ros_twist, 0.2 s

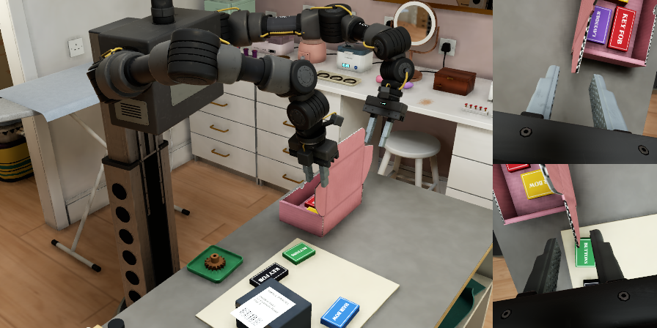R 591 -150 197, 4 24 -97, 98 -18 0, 33. L 646 150 183, -8 -46 -88, -98 18 0, 34. Base. Camera 1028 -1274 881, -44 77 -47, 88 48 -2

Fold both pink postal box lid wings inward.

right_twist: {linear: {x: 0.003, y: 0.013, z: -0.082}, angular: {x: 0.00, y: 0.00, z: 0.00}}
right_gripper: {position: 0.033}
left_twist: {linear: {x: -0.009, y: -0.052, z: -0.096}, angular: {x: 0.00, y: 0.00, z: 0.00}}
left_gripper: {position: 0.034}
cmd_vel: {linear: {x: 0.000, y: 0.000}, angular: {z: 0.00}}
